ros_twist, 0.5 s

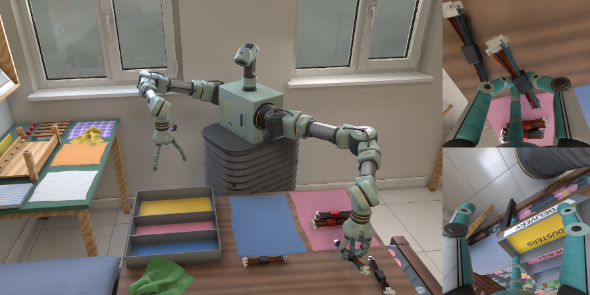R 450 -41 164, 0 0 -100, 0 100 0, 142, tips 0 -82 147, 71 41 147, -71 41 147. L 158 744 59, 0 0 -100, 98 -19 0, 12, tips 0 26 147, 6 -5 146, -5 -5 146. Base. Camera 1046 1284 973, -49 -73 -47, -82 57 -2

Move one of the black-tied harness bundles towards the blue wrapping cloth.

right_twist: {linear: {x: 0.000, y: 0.000, z: 0.000}, angular: {x: 0.00, y: 0.00, z: 0.00}}
right_gripper: {position: 0.142}
right_thumb: {thumb_x: 0.000, thumb_y: 0.000, thumb_z: 0.000}
right_index: {index_x: 0.000, index_y: 0.000, index_z: 0.000}
right_middle: {middle_x: 0.000, middle_y: 0.000, middle_z: 0.000}
left_twist: {linear: {x: 0.077, y: -0.185, z: 0.025}, angular: {x: 0.00, y: 0.01, z: 0.62}}
left_gripper: {position: 0.000}
left_thumb: {thumb_x: 0.000, thumb_y: 0.000, thumb_z: 0.000}
left_index: {index_x: 0.000, index_y: 0.000, index_z: 0.000}
left_middle: {middle_x: 0.000, middle_y: 0.000, middle_z: 0.000}
cmd_vel: {linear: {x: 0.000, y: 0.000}, angular: {z: 0.000}}
